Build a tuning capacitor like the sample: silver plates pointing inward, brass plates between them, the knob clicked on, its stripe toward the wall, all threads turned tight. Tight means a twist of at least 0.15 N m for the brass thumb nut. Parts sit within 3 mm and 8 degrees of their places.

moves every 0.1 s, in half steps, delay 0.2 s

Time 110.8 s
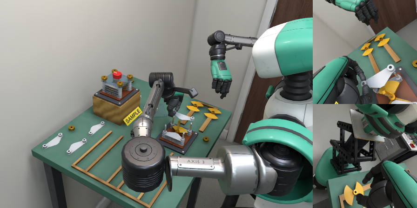C535 R580654496500600500526500404014t515527624i515567625m506544574r490540566l478540559e650613526 L529658462504600502455503411003t518467606i518442608m507456567r490459560l478459554e503618359

L500504500
L499504498500500500500
L499506498
L502508499
L502508499
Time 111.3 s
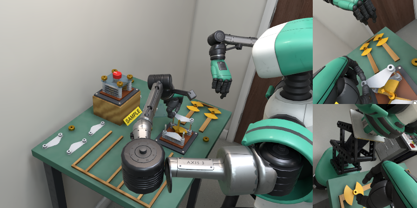C535 R579654496500600500526500404014t515527624i515567625m506544574r490540566l478540559e650613526 L529660462504600502454504411003t518467606i518442608m507456567r490459560l478459554e503619358

L500508500
L500506500
hold
hold
hold
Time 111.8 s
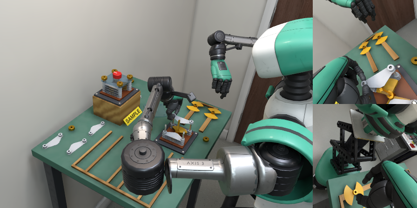C535 R579654496500600500526500404014t515527624i515567625m506544574r490540566l478540559e650613526 L529662462504600502455504411003t518467606i518442608m507456567r490459560l478459554e503620358

L500506500
L500514500
L500522500
L500528500
L500528500
L500524500
